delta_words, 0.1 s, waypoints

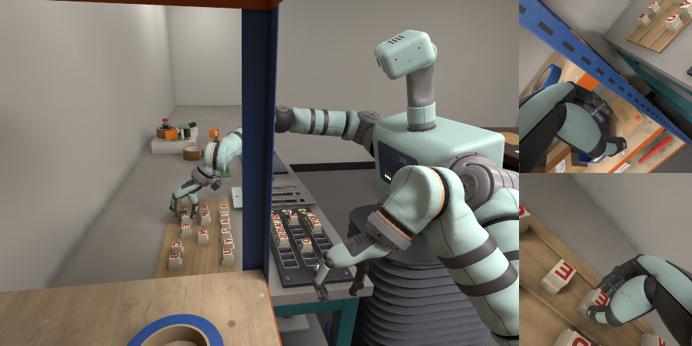R -209 438 746, 0 100 0, -99 0 -11, 21, tips 13 22 105, 17 56 105, 4 56 105. L 136 349 364, 0 100 0, 99 0 15, 34, tips 13 -16 104, 18 -63 106, 4 -63 105. Base. Camera 470, 1 37 93, 100 -2 0

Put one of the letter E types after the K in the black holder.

R left 1 up 8 close 6t501510498i500495499m500498500 L right 0 tipaway 0 close 1t500500500i500500500m500500500 B500500500
